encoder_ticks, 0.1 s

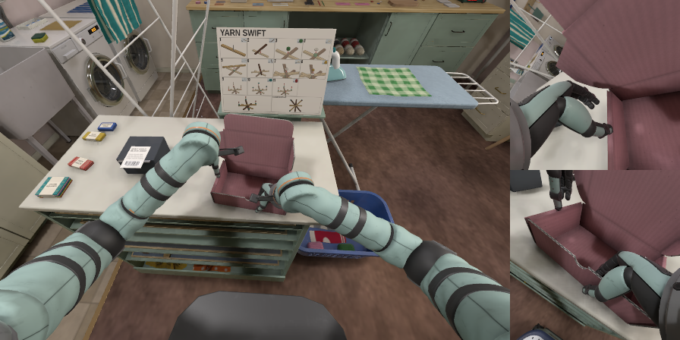R joints 39 26 -51 111 56 -94 105, 403 14 12, -21 38 -90, 98 5 -21, 0, tips 14 28 104, 16 39 103, 4 37 99. L joints 39 26 -30 109 63 -134 118, 493 150 71, -5 -9 -99, -90 -43 8, 43, tips 14 -12 105, 18 -67 106, 3 -67 105. Torso joints 289. Base. Camera 109 4 552, 62 4 -78, 6 -100 0
2490,2339,1462,3307,2682,981,3242,0,14,28,104,16,39,103,4,37,99,2489,2340,1705,3285,2762,519,3388,43,14,-12,105,18,-67,106,3,-67,105,289,0,0,2048

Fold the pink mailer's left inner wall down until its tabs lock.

2480,2338,1460,3294,2678,1009,3227,0,15,48,97,17,34,100,4,38,102,2465,2432,1713,3355,2736,687,3224,44,13,-11,105,18,-68,106,3,-68,105,288,0,0,2048
